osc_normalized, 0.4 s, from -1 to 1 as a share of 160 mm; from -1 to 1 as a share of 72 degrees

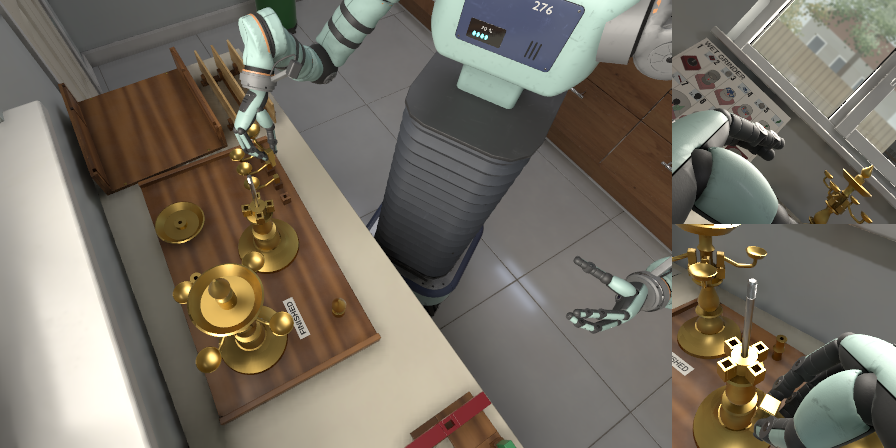R 454 -290 234, 7 50 -87, 93 -34 -12, 6, tips 13 29 105, 18 49 105, 3 45 105. L 415 291 250, 17 -98 9, -98 -18 -9, 81, tips 13 10 103, 18 -89 104, 3 -89 105. Camera 807 71 829, -43 -24 -87, -53 85 2

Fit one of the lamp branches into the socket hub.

[0.176, 0.028, 0.119, 0.018, 0.009, -0.213, 1.00, 0.000, 0.000, 0.000, 0.000, 0.000, 0.000, 0.000, 0.000, 0.000, 0.000, 0.000, 0.000, 0.000, 0.000, 0.000, -1.00, 0.000, 0.000, 0.000, 0.000, 0.000, 0.000, 0.000, 0.000, 0.000]
